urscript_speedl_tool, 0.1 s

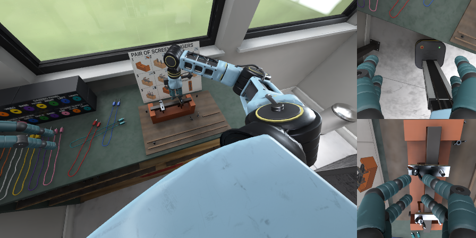R -18 496 460, 0 100 0, 30 0 -95, 15, tips 19 -15 131, 19 16 131, -19 15 131, -19 -15 131. L -342 250 62, 0 100 0, 81 0 59, 112, tips 19 66 131, 19 -66 131, -19 -66 131, -19 66 131. Base. Head -36 58. Camera 629, 0 85 52, 100 0 0

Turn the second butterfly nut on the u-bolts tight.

speedl(in_tool([0.002, -0.011, 0.000, -0.09, 0.06, 0.54]), a=5) # right
rq_move(255) # right
set_thumb([0.000, 0.050, -0.020]) # right
set_index([0.000, -0.060, -0.030]) # right
set_middle([0.000, -0.070, -0.020]) # right
set_ring([0.000, 0.070, -0.030]) # right
speedl(in_tool([0.000, 0.000, 0.000, 0.00, 0.00, 0.00]), a=5) # left
rq_move(0) # left
set_thumb([0.000, 0.000, 0.000]) # left
set_index([0.000, 0.000, 0.000]) # left
set_middle([0.000, 0.000, 0.000]) # left
set_ring([0.000, 0.000, 0.000]) # left
set_base([0.000, 0.000, 0.00])
set_head([0.00, 0.00])
